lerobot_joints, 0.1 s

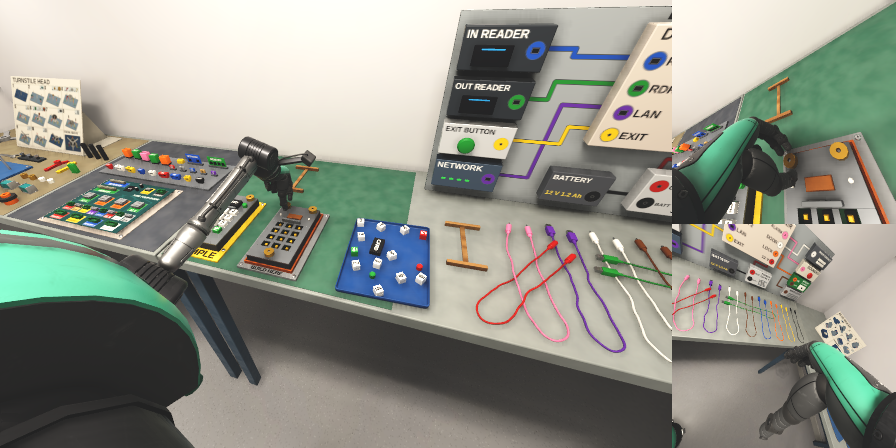R joints 118 106 -67 134 -89 103 -137, 288 -398 363, -1 1 -100, 94 -34 -1, 96, tips 15 -12 123, 21 106 124, 4 106 125, -13 107 122, -28 104 102. L joints 27 43 0 81 24 -74 27, 552 522 60, 1 -1 -100, -83 -56 0, 29, tips 15 -25 125, 24 -69 125, 6 -68 126, -10 -41 64, -21 -39 59. Torso joints 321. Base. Camera 96 47 505, 64 43 -64, 54 -84 -3
{"right_j1.pos": 117.9, "right_j2.pos": 106.2, "right_j3.pos": -67.1, "right_j4.pos": 133.7, "right_j5.pos": -88.9, "right_j6.pos": 103.1, "right_j7.pos": -136.9, "right_grip.pos": 100, "right_thumb_x.pos": 15.0, "right_thumb_y.pos": -12.1, "right_thumb_z.pos": 123.1, "right_index_x.pos": 21.1, "right_index_y.pos": 105.7, "right_index_z.pos": 124.2, "right_middle_x.pos": 4.0, "right_middle_y.pos": 106.3, "right_middle_z.pos": 125.3, "right_ring_x.pos": -12.5, "right_ring_y.pos": 106.7, "right_ring_z.pos": 121.6, "right_little_x.pos": -28.1, "right_little_y.pos": 104.4, "right_little_z.pos": 102.2, "left_j1.pos": 27.4, "left_j2.pos": 43.1, "left_j3.pos": 0.0, "left_j4.pos": 80.5, "left_j5.pos": 24.4, "left_j6.pos": -73.9, "left_j7.pos": 27.4, "left_grip.pos": 30, "left_thumb_x.pos": 14.6, "left_thumb_y.pos": -24.6, "left_thumb_z.pos": 124.8, "left_index_x.pos": 23.7, "left_index_y.pos": -68.6, "left_index_z.pos": 125.4, "left_middle_x.pos": 6.4, "left_middle_y.pos": -68.3, "left_middle_z.pos": 125.6, "left_ring_x.pos": -10.4, "left_ring_y.pos": -41.5, "left_ring_z.pos": 64.4, "left_little_x.pos": -21.3, "left_little_y.pos": -38.6, "left_little_z.pos": 59.1, "t1.pos": 320.6, "forward.pos": 0.0, "left.pos": 0.0, "turn_left.pos": 0.0}

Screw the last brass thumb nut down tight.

{"right_j1.pos": 117.9, "right_j2.pos": 106.2, "right_j3.pos": -67.1, "right_j4.pos": 133.7, "right_j5.pos": -88.9, "right_j6.pos": 103.0, "right_j7.pos": -136.9, "right_grip.pos": 100, "right_thumb_x.pos": 14.9, "right_thumb_y.pos": -12.0, "right_thumb_z.pos": 123.1, "right_index_x.pos": 21.1, "right_index_y.pos": 105.6, "right_index_z.pos": 124.3, "right_middle_x.pos": 3.9, "right_middle_y.pos": 106.3, "right_middle_z.pos": 125.3, "right_ring_x.pos": -12.6, "right_ring_y.pos": 106.7, "right_ring_z.pos": 121.6, "right_little_x.pos": -28.2, "right_little_y.pos": 104.3, "right_little_z.pos": 102.2, "left_j1.pos": 34.9, "left_j2.pos": 36.0, "left_j3.pos": -4.1, "left_j4.pos": 76.4, "left_j5.pos": 3.7, "left_j6.pos": -86.9, "left_j7.pos": 54.6, "left_grip.pos": 30, "left_thumb_x.pos": 14.5, "left_thumb_y.pos": -25.2, "left_thumb_z.pos": 124.8, "left_index_x.pos": 23.5, "left_index_y.pos": -68.4, "left_index_z.pos": 125.3, "left_middle_x.pos": 6.3, "left_middle_y.pos": -68.2, "left_middle_z.pos": 125.3, "left_ring_x.pos": -10.3, "left_ring_y.pos": -40.5, "left_ring_z.pos": 65.3, "left_little_x.pos": -21.0, "left_little_y.pos": -38.6, "left_little_z.pos": 59.1, "t1.pos": 320.4, "forward.pos": 0.0, "left.pos": 0.0, "turn_left.pos": 0.0}
